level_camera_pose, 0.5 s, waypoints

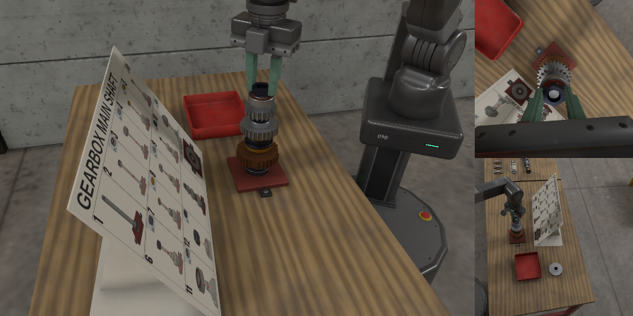R 51 326 638, 0 100 0, 89 0 -46, 31. Base. Camera 537, 1 61 79, 100 -2 0
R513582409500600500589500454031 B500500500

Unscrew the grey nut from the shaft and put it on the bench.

R513582409500600500581500559022
